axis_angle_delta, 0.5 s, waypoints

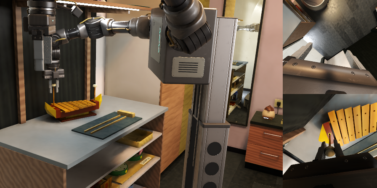R 608 -481 178, 0 0 -100, -88 -48 1, 25. L 497 393 467, 0 0 -100, 0 100 0, 110. Base. Camera 351 1194 588, -14 -96 -24, -99 13 5

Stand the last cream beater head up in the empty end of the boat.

right position: 0.0 0.0 -0.9; gripper: 0.0
base: 0.0 0.0 0.0
